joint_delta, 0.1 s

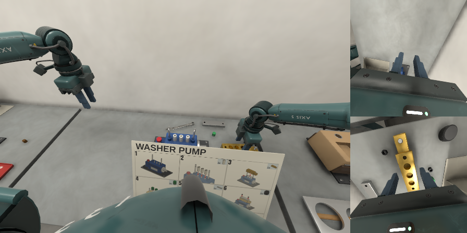R joints 92 42 -123 89 -88 58 -48, 484 -254 62, 0 0 -100, -100 -7 0, 58. L joints 120 62 -122 94 -77 84 -62, 468 372 270, 0 1 -100, 100 0 0, 28. Torso joints 477. Base. Head 6 45. Camera 110 9 588, 70 8 -71, 11 -99 0

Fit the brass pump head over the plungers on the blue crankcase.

R464485498471489474497500 B500500500
